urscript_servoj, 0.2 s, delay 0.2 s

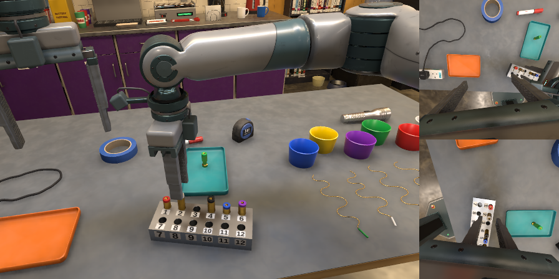R joints 89 11 -92 92 89 -88 19, 588 41 102, 0 0 -100, 88 -47 0, 40. L joints 103 39 -89 96 -79 98 -122, 623 220 256, 0 0 -100, 0 -100 0, 128. Torso joints 689. Camera 161 112 481, 80 -27 -53, -34 -94 -4
servoj([1.5606, 0.1868, -1.6114, 1.5982, 1.5554, -1.5287, 0.3333]) # right
rq_move(176) # right
servoj([1.7988, 0.6799, -1.5523, 1.6774, -1.3786, 1.7110, -2.1282]) # left
rq_move(0) # left
set_torso([0.689])

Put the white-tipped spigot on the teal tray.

servoj([1.5353, 0.1846, -1.6245, 1.5906, 1.5307, -1.5113, 0.3295]) # right
